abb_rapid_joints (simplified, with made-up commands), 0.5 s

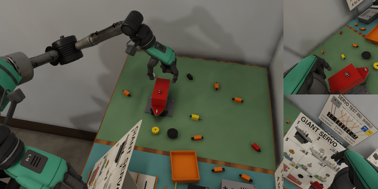R joints 121 38 -54 113 -102 115 -114, 486 -104 1053, 0 0 -100, 100 0 0, 96, tips 15 -12 123, 21 106 124, 4 106 125, -13 107 122, -28 104 102. L joints 76 61 -23 93 63 -89 15, 621 405 922, 1 -2 -100, -100 -2 -1, 40, tips 15 -9 124, 15 -84 125, 6 -44 74, -10 -41 66, -22 -39 60. Torso joints 97. Base. Camera 727 -357 1645, -16 67 -72, 98 22 -1
T_ROB_R: MoveAbsJ [120.6,38.0,-54.0,113.5,-102.5,115.0,-113.8], v10, fine, tool0;
T_ROB_R: g_MoveTo 96.0;
T_ROB_R: Set_thumb [14.9,-12.0,123.1];
T_ROB_R: Set_index [21.1,105.6,124.2];
T_ROB_R: Set_middle [3.9,106.3,125.3];
T_ROB_R: Set_ring [-12.5,106.7,121.6];
T_ROB_R: Set_little [-28.1,104.3,102.2];
T_ROB_L: MoveAbsJ [76.5,61.4,-23.4,92.5,63.4,-89.5,15.0], v10, fine, tool0;
T_ROB_L: g_MoveTo 39.9;
T_ROB_L: Set_thumb [14.9,-9.0,124.1];
T_ROB_L: Set_index [15.1,-84.3,125.5];
T_ROB_L: Set_middle [6.1,-43.6,74.1];
T_ROB_L: Set_ring [-10.0,-40.7,65.5];
T_ROB_L: Set_little [-21.7,-38.7,60.0];
Set_torso [96.5];
Set_base [0.0,0.0,0.0];

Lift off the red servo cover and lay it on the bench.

T_ROB_R: MoveAbsJ [120.6,38.0,-53.9,113.5,-102.5,114.9,-113.8], v10, fine, tool0;
T_ROB_L: MoveAbsJ [71.6,61.5,-24.3,97.2,61.1,-86.7,18.9], v80, fine, tool0;
T_ROB_L: g_MoveTo 39.7;
T_ROB_L: Set_thumb [14.8,-9.3,124.1];
T_ROB_L: Set_index [15.1,-84.0,125.2];
T_ROB_L: Set_middle [6.1,-43.6,74.3];
T_ROB_L: Set_ring [-10.1,-40.7,65.0];
T_ROB_L: Set_little [-21.4,-38.6,60.1];
